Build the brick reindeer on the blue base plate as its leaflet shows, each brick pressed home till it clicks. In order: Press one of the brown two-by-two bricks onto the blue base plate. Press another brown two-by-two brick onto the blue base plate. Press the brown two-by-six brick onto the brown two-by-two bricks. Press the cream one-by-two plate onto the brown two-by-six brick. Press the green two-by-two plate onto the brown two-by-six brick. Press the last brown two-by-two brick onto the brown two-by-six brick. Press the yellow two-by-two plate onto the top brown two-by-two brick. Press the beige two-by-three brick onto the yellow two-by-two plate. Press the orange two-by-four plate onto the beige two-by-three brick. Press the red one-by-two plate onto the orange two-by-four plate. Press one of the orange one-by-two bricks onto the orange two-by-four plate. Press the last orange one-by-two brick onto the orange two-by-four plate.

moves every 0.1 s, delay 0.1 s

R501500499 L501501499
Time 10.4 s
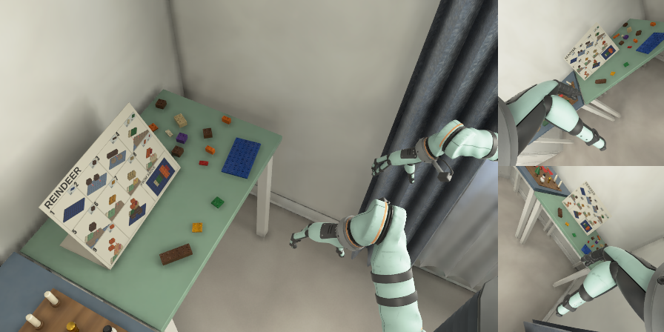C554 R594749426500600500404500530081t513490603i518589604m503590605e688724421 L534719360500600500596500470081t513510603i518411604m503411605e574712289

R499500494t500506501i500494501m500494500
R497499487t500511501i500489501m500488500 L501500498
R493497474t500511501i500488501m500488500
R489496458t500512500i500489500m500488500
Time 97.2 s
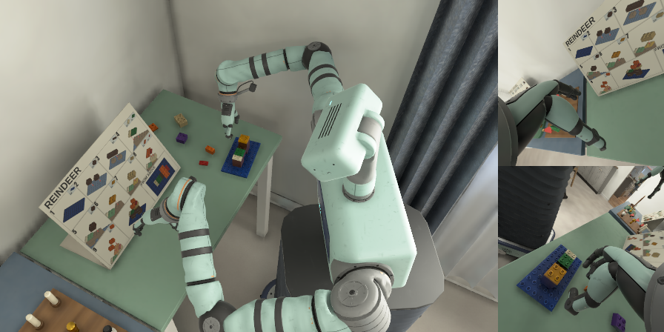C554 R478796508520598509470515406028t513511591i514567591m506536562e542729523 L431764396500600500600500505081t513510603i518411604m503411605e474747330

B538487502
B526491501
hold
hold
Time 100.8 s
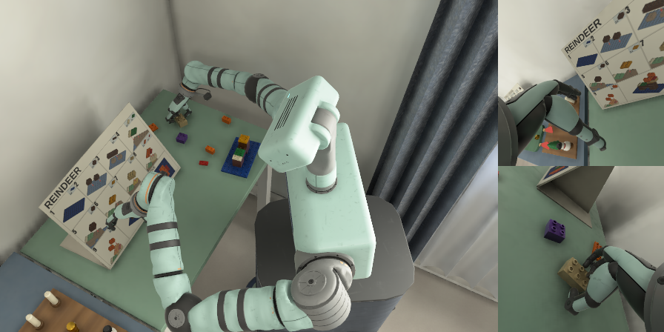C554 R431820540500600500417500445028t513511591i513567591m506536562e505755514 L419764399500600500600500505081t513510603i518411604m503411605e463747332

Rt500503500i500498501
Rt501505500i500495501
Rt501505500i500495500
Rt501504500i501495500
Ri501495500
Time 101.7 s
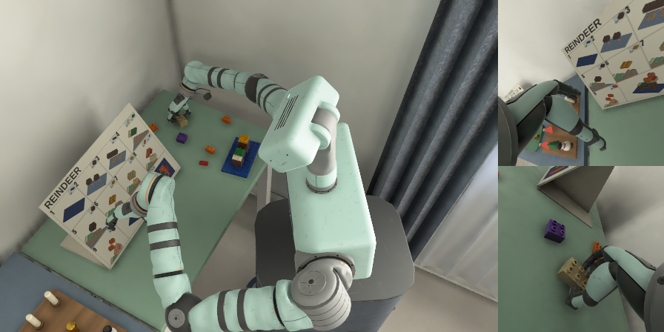C554 R431820540500600500417500445018t514516591i514558592m506536562e505755514 L419764399500600500600500505081t513510603i518411604m503411605e463747332

Rt500510497i501491495m500500497
Rt500510497i501490496
Rt501511497i502488496m500500497
Rm500500497
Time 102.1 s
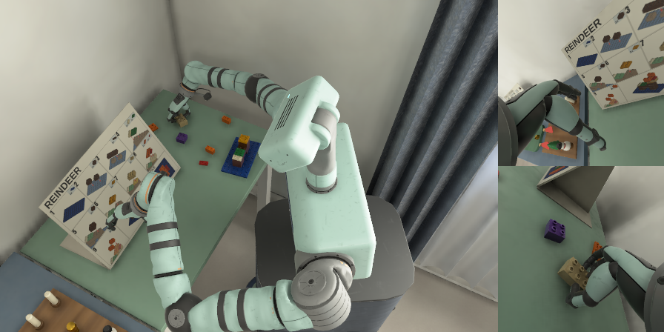C554 R431820540500600500417500445016t514518591i514558591m506536559e505755514 L419764399500600500600500505081t513510603i518411604m503411605e463747332

Ri502487495
Rt500511496m500500497
R501499499
R502492498
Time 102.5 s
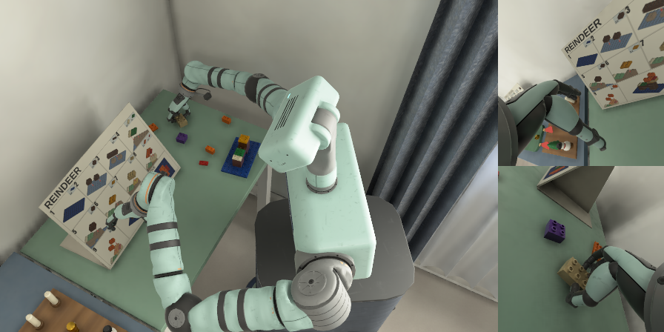C554 R431820540500600500417500445016t514518591i514558592m506536556e506755515 L419764399500600500600500505081t513510603i518411604m503411605e463747332

R503484498500498500500m500500498
R510476495500490500500
R517472490500482500500
R523476486500475500500m500501499
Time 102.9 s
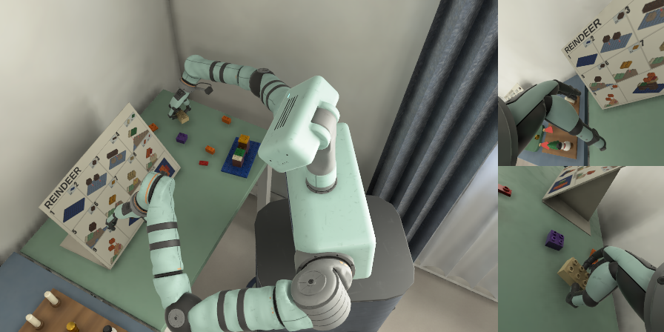C554 R435810538500600501426500433016t514519591i514558592m506536554e511750518 L419764399500600500600500505081t513510603i518411604m503411605e463747332

R527484484500471499500
R530489483499469499500e507489506
R531492482499468499500
R531493481499468499500
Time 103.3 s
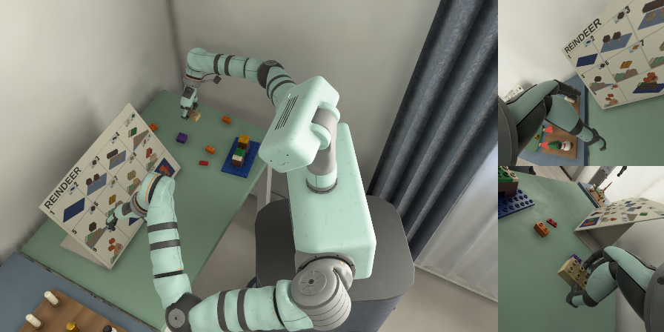C554 R447804531500600501463501407016t514519591i514558592m506537553e517746521 L419764399500600500600500505081t513510603i518411604m503411605e462748332

R531493482499469500500
R531492482499469500500
R531492482499469499500
R531493482500469499500
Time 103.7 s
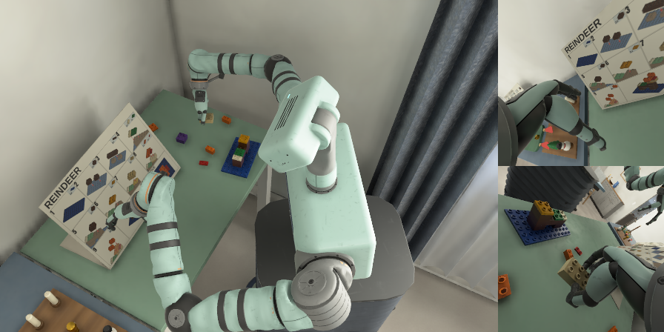C554 R460801523499600501509501400016t514519591i514558592m506537553e522742524 L419764399500600500600500505081t513510603i518411604m503411605e462748332

R531494481500469499500
R532493482499468499500
R532493482499468499500
R531493482499469499500
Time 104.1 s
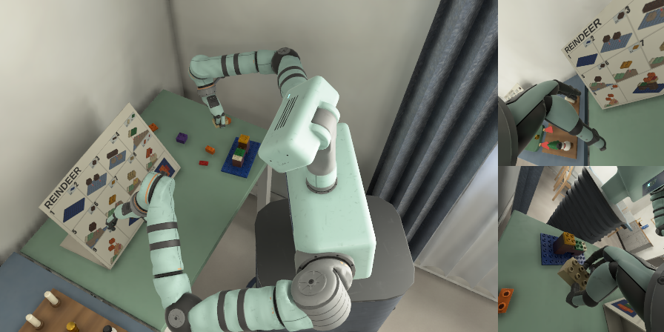C554 R473798516499600501553501415016t514519591i514558592m506537553e528736525 L419764399500600500600500505081t513510603i518411604m503411605e462748332

R531493482499469499500
R531493482499469499500
R531495482500469499500
R528500484500472499500
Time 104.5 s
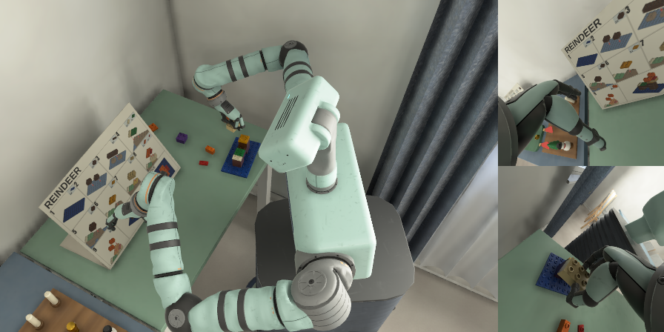C554 R486795508499600500586501448016t514519591i514558592m506537553e533731526 L419764399500600500600500505081t513510603i518411604m503411605e462748332

R523505487499477499500
R515510492499486500500
R507512496499494500500
R503508498
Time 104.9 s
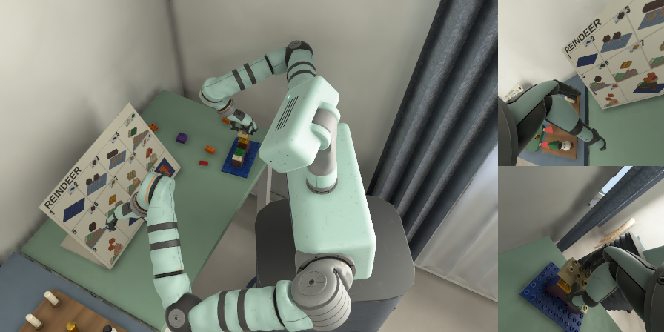C554 R493798504499600499595500470016t514519591i514558592m506537553e536733526 L419764399500600500600500505081t513510603i518411604m503411605e462748333

R501503499
hold
hold
R501503499501502500500
R500506498501502501500
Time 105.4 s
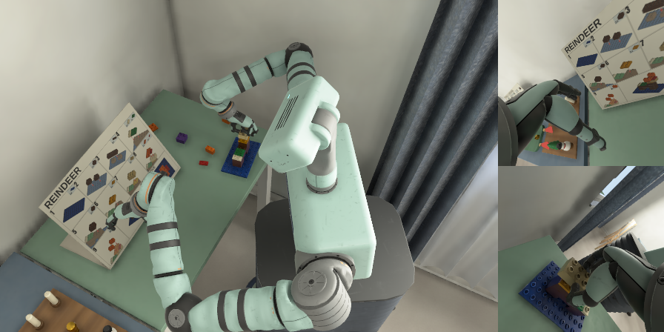C554 R493799504500600499595500469016t514519591i514558592m506537553e536734526 L419764399500600500600500505081t513510603i518411604m503411605e462748332

R500506499500501501500
R501504499
R501504499
R501504499
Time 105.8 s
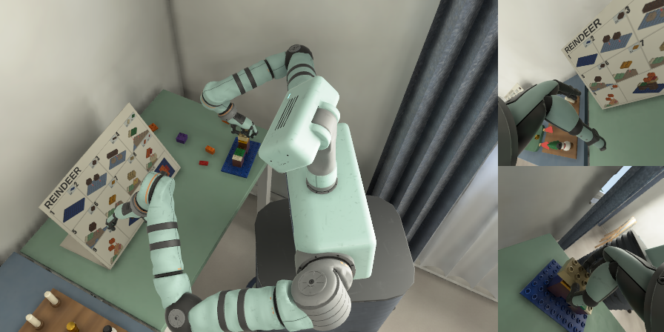C554 R493801504499600499595501468016t514519591i514558592m506537553e536736525 L419764399500600500600500505081t513510603i518411604m503411605e462748332

hold
hold
R501504499
R501506499
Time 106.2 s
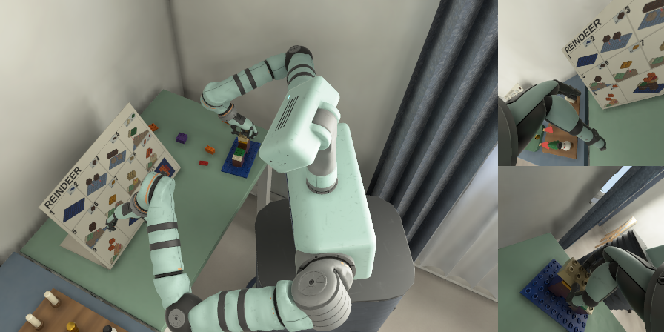C554 R493802504499600499595501468016t514519591i514558592m506537553e536736525 L419764399500600500600500505081t513510603i518411604m503411605e462748333

R501506500
R501506500
R501507500
R501507500
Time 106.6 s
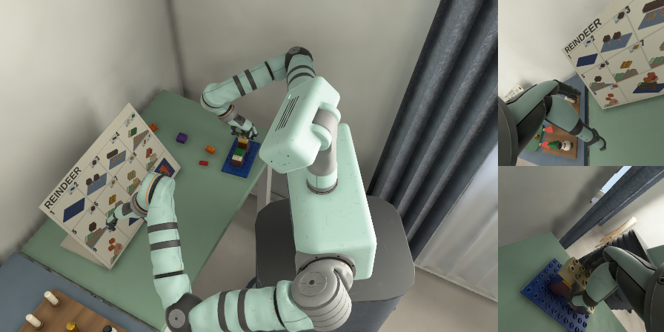C554 R493803504499600499595501468017t514519590i514558592m506537553e536737525 L419764399500600500600500505081t513510603i518411604m503411605e462748333

hold
hold
R501506500
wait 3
R501501500t500505499i501493498
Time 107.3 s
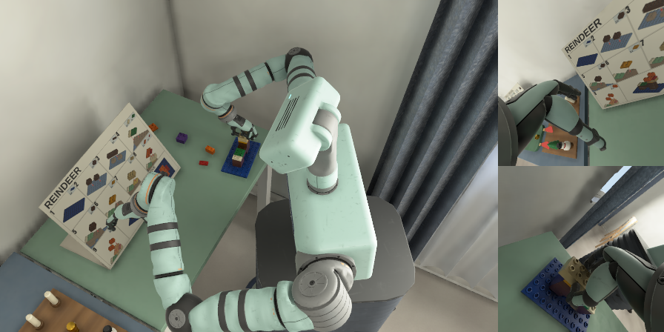C554 R493803504499600499595501468017t514519590i514558592m506537553e536738525 L419764399500600500600500505081t513510603i518411604m503411605e462748333

R501501500500501499500t500499500i500499500
Ri500501500
Rt500498500i500502500
Rt500497500i500502500
Rt500497500i500503500
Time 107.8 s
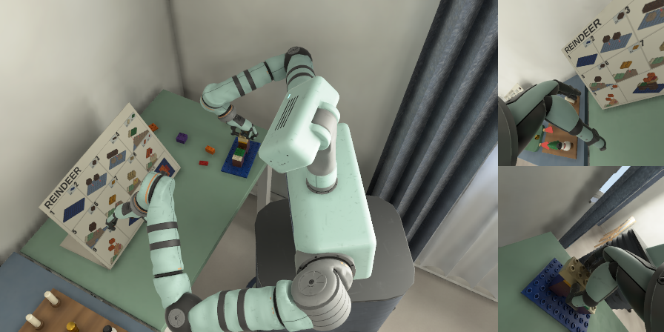C554 R493803504500600499594500467019t514517590i514560592m506537553e536737525 L419764399500600500600500505081t513510603i518411604m503411605e462748333

Rt498493500i499507499m500500503
R501500499t499495500m500499505
R500493499i499504500m500500509
R497486500500502500500m499500508
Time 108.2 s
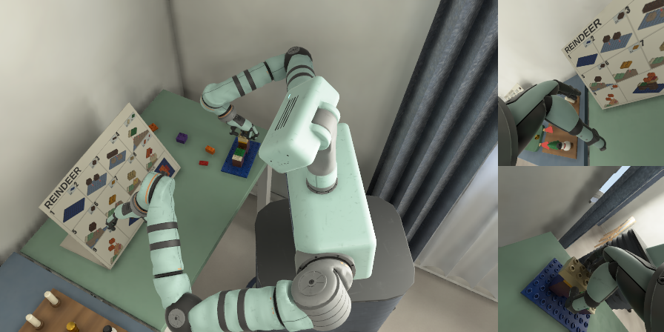C554 R493802504500600499594500467028t513511590i513567591m506537557e535736525 L419764399500600500600500505081t513510603i518411604m503411605e462748333

R489482501500511500500
R481482502501521500500m500500501
R475487503501526500500
R472493504501529500500
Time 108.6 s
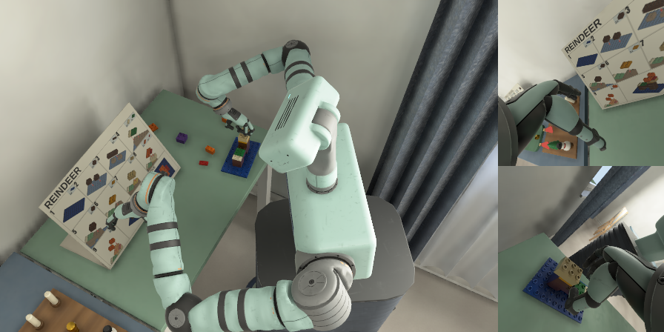C554 R486795505500600500585500447029t513511590i513567592m505537563e531730526 L419764399500600500600500505081t513510603i518411604m503411605e462748332

R472497505501530500500e489505499
R471499505501530500500
R471499504501530500500
R471499504501531501500
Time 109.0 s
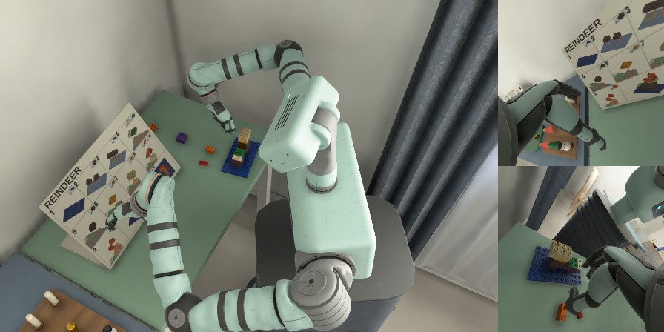C554 R473793508501600501553500415029t513511590i513567592m505537562e526732526 L419764399500600500600500505081t513510603i518411604m503411605e463747332

R472500505501531501500
R472500506500530500500
R471500506501530500500
R471501506501530500500
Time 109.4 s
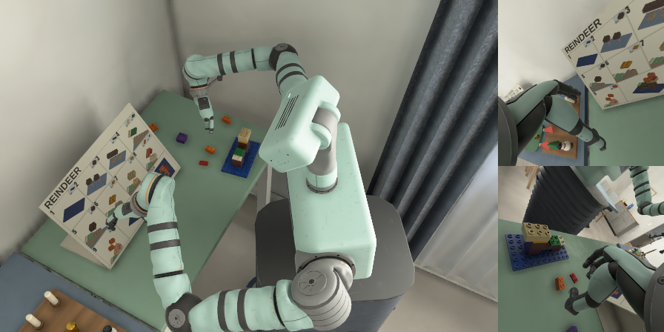C554 R460793510503600501509501400029t513511590i513567592m505537562e523735525 L419764399500600500600500505081t513510603i518411604m503411605e463747332

R472501507501530500500
R472501508501531501500
R472501508501531501500
R472501508501530500500
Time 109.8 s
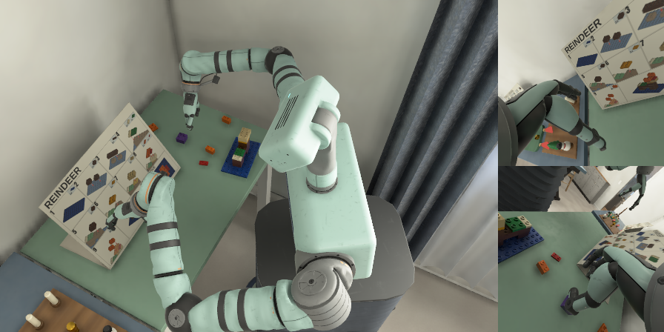C554 R447793514505600500463502407029t513511590i513567592m505537562e521737524 L419764399500600500600500505081t513510603i518411604m503411605e463747332

R472502508500530500500
R472503509500531501500
R473502509501531501500
R473502509501530500500
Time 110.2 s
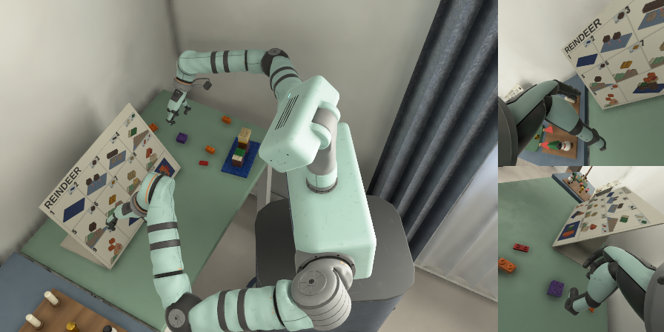C554 R434793518505600498426502433029t513511590i513567592m505537562e517738524 L419764399500600500600500505081t513510603i518411604m503411605e463747332

R473502509501530500500
R473502509501530500500
R473502509500530501500
R472503510500531501500
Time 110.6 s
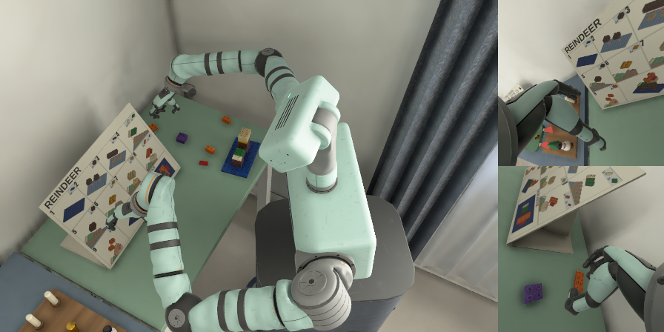C554 R421794523505600495404504473029t513511590i513567592m505537562e511737523 L419764399500600500600500505081t513510603i518411604m503411605e463747332

R473503509501531501500
R474505509501530501500
R476510508501530500500
R478516506501531500500
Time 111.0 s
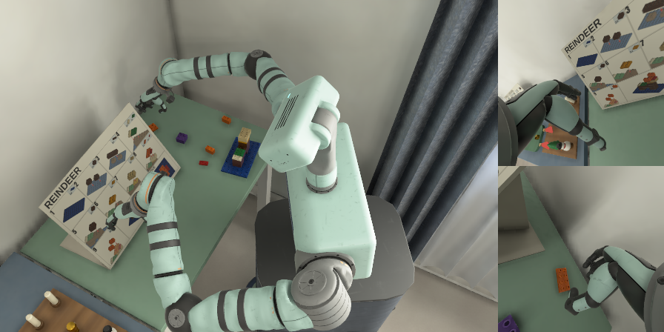C554 R409796528502600493402504519029t513511590i513567592m505537562e502738519 L419764399500600500600500505081t513510603i518411604m503411605e463747332

R485523504501530501500
R492528502501530501500
R497527500501528501500
R500524498501523501500
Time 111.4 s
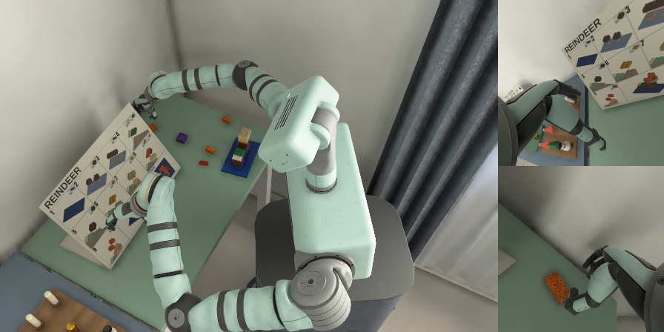C554 R403806530499600492421504561029t513511590i513567592m505537562e494745514 L419764399500600500600500505081t513510603i518411604m503411605e463747332

R502519498501514500500
R502514499501507500500
R501508498501503500500
hold
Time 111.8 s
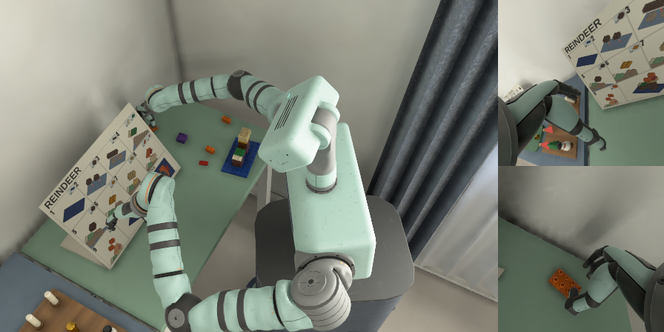C554 R403813530497600493434504575029t513511590i513567592m505537562e492749511 L419764399500600500600500505081t513510603i518411604m503411605e463747332

R501500499
hold
R501502499
R503511497
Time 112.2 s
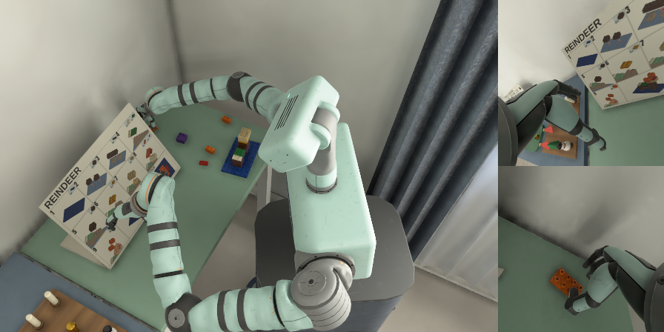C554 R403814530497600493434503575029t513511590i513567592m505537562e492749510 L419764399500600500600500505081t513510603i518411604m503411605e463747332

R504521496501499501500
R503521497
R502515498
R502508499500499500500
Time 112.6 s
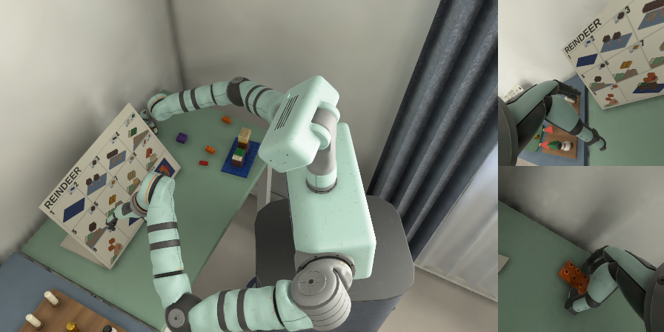C554 R404822529497600494433502574029t513511590i513567592m505537562e492753508 L419764399500600500600500505081t513510603i518411604m503411605e463747332

hold
R502502499500500500500
hold
R501502499t500502500i500497500
Rt501505500i501495500
